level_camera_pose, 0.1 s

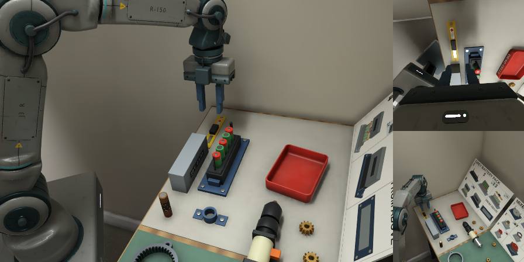R -27 499 691, -6 99 -15, 93 0 -38, 34. Camera 604, -8 63 77, 99 13 0
R493625423494599485593500462034

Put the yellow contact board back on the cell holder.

R493632430500600498592499462034
